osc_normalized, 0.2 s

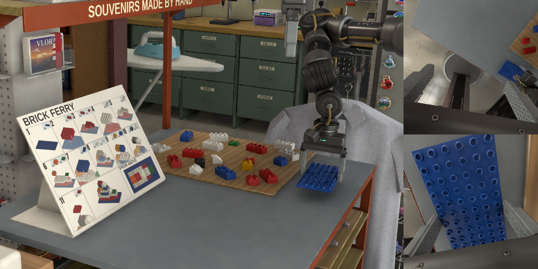R 330 -296 49, 1 0 -100, 96 -27 1, 94. L 457 5 448, 0 0 -100, 0 -100 0, 110. Base. Camera 509 1287 639, 10 -95 -30, -99 -11 3

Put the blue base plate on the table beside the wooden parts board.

[0.061, -0.050, 0.048, 0.001, -0.001, -0.211, -0.49, 0.000, 0.000, 0.000, 0.000, 0.000, 0.000, -1.00, 0.000, 0.000, 0.000]
